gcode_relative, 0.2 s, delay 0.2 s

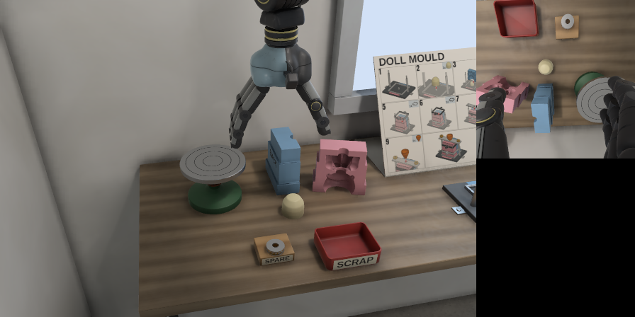R 713 230 215, -1 -1 -100, -4 100 0, 152, tips 0 -92 176, 30 90 178, 0 90 178, -30 90 178. Camera -65 332 639, 85 -2 -53, -4 -100 -2

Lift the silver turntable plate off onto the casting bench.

G91 G1 X18.6 Y42.1 Z-6.6 A-0.1 B0.0 C0.8 S152.3
